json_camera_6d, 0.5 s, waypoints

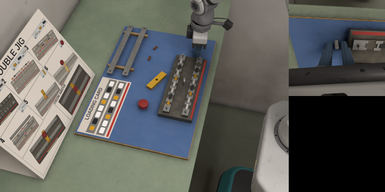R 190 -153 1354, 3 63 78, -15 77 -62, 18. Camera 991, -3 -63 -77
{"arm": {"position": [0.190, -0.153, 1.354], "rotation": [0.989, 0.096, -0.113, -0.145, 0.770, -0.621], "gripper": 0.018}}

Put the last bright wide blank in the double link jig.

{"arm": {"position": [0.190, -0.149, 1.359], "rotation": [0.989, 0.096, -0.111, -0.144, 0.771, -0.620], "gripper": 0.000}}
